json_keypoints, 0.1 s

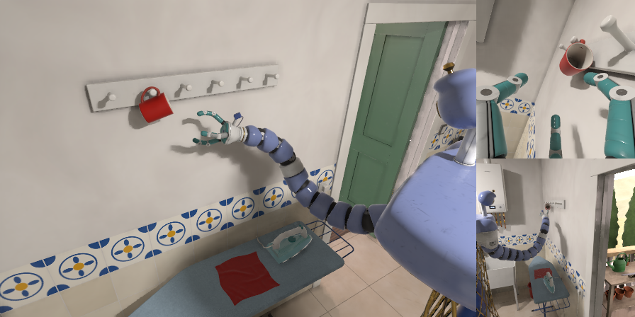R 714 447 1664, 16 95 27, 98 -13 -12, 98, tips 0 -57 146, 50 29 147, -49 29 146. Camera -167 769 2049, 77 -42 -48, -48 -88 0
{"arm": {"points": [694.9, 332.9, 1632.2, 655.2, 454.6, 1671.0, 771.8, 439.4, 1657.3], "thumb": [0.0, -56.8, 146.1], "index": [49.8, 29.0, 146.5], "middle": [-49.5, 28.5, 146.5]}}

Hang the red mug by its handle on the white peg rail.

{"done": true}
